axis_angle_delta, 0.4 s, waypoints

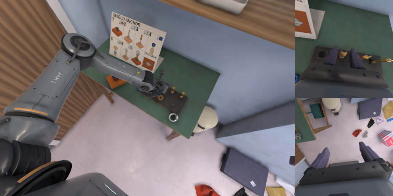R 448 -437 333, 1 1 -100, 1 -100 -1, 94. L 622 164 86, 73 0 -68, 0 -100 0, 39. Base. Head 33 66. Camera 210 32 771, 34 22 -91, 54 -84 0

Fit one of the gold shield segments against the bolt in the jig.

right position: 0.0 0.0 0.0
left position: 0.1 0.0 -0.1; rotation: 0.19 0.19 0.96 0.5; gripper: 2.8
base: 0.0 0.0 0.0
head: -0.2 0.0
